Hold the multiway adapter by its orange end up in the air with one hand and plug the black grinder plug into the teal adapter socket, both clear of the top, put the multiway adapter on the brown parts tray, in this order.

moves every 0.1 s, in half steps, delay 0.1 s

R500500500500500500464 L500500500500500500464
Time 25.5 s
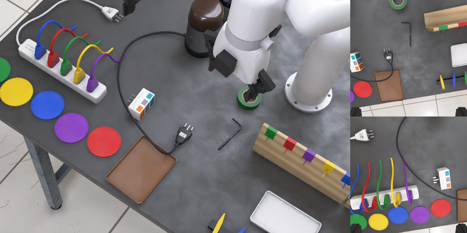C561 R489752462500600500572500431089e498685568 L551743406500600500572500431089e649693446

R502500498 L500504500
R504500494500498500500 L498512500500498500500
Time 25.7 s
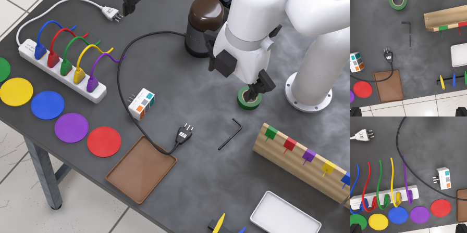C561 R489752462500600500572500431089e498685568 L551743406500600500572500431089e649693446

R512512482500496500500 L494538502500496500500
R520530466500492500500 L490568504500492500500
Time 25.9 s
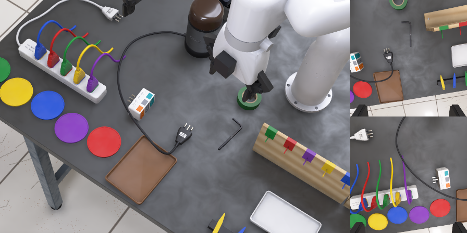C561 R490752461500600500573500431081e498685568 L551744406500600500573500431076e649693446

R532562450500488500500 L486598508500490500500
R536588438500486500500 L482610510500486500500
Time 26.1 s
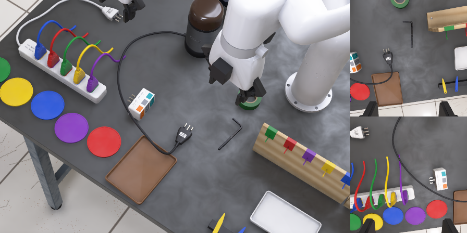C561 R491754459500600500574500432068e498685565 L550749406500600500574500433063e648693447

R540608432500486500500 L480618510500486500500
R540616432500486500500 L478618510500484502500
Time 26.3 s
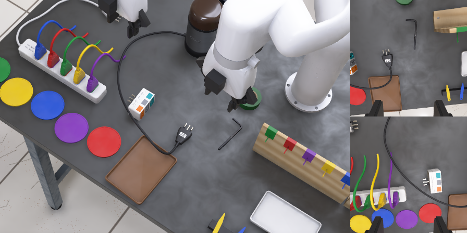C561 R495765451500600501578500437053e497685558 L548763408501600500577499437053e647692447

R542618432498484500500 L478620508500484502500
R540620436498484500500 L480618510498484502500
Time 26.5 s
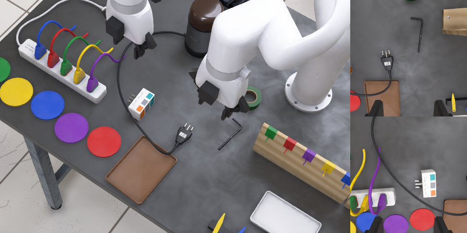C561 R499776445500600501580501441053e497687550 L546774408501600501581500441053e644690447

R532618442496488500500 L482620510498486502500
R528618456498492500500 L482620510498488502500
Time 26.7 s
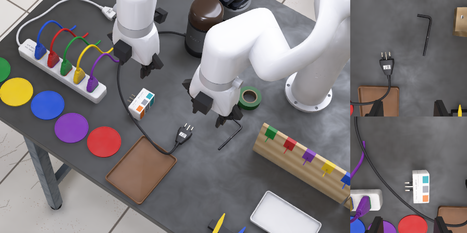C561 R503787438500600501583500445053e496690541 L544785409501600500583499445053e638689446

R516604474498496500500 L486616506500490502500
R506580488 L490608504
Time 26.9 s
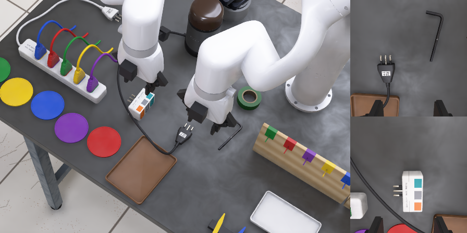C561 R505796436500600501584500446053e496693533 L543794410501600500585499448053e631687446

R502548496496498500500 L498582500
L498552502
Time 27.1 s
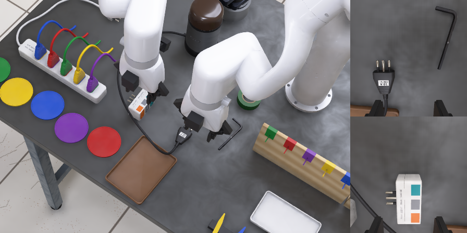C561 R506805434500600501585500447053e496696528 L541806410501600501586499450053e622686446

R500508500 L498524498
hold
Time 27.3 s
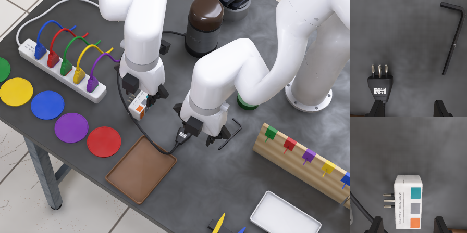C561 R506807434500600500585500448053e496697527 L541811410501600500587500450053e616685445

L502502500
hold
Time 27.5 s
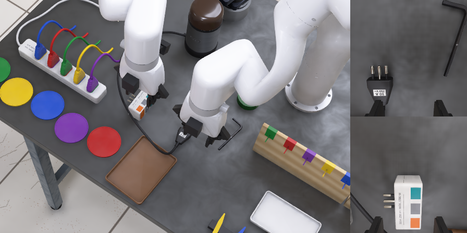C561 R506807434500600500585500448053e496696527 L541811410500600500586500450053e615685445

hold
R500506500
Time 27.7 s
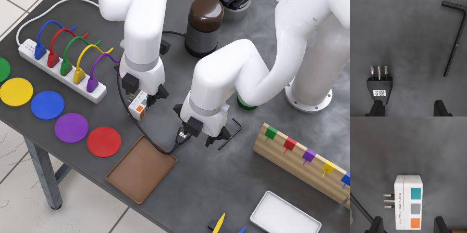C561 R506807434500600500585500448053e496696527 L542811410500600500586500450053e615685445

R500516500
R500528502
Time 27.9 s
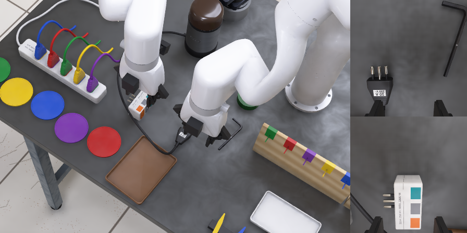C561 R506808434500600500585500448053e496697527 L542811410500600500586500450053e616685445

R498536500
R498536496
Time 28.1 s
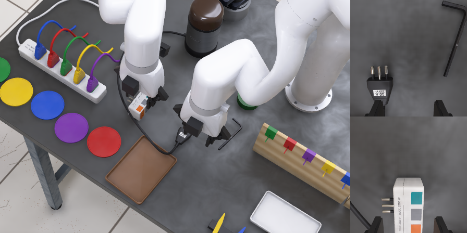C561 R506811434500600500585500448053e496697526 L542811410500600500586500450053e616685445

R496534494
R494524490
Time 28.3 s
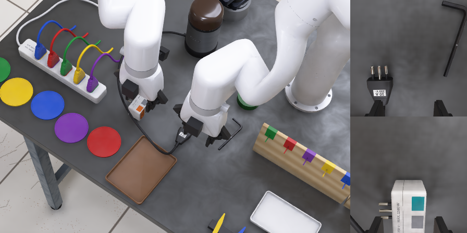C561 R506813434500600500585500448053e496699524 L542811410500600500586500450053e616685445

R490516484
R490510484
